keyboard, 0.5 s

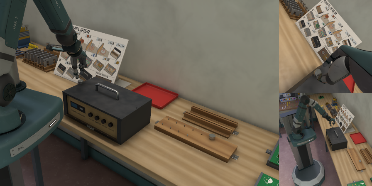R -240 547 1162, 0 100 0, 28 0 96, 15, tips 15 25 125, 15 68 126, 6 43 75. Base. Camera 722, 2 48 88, 100 -5 0

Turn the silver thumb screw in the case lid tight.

> d2 f23 s1 e1
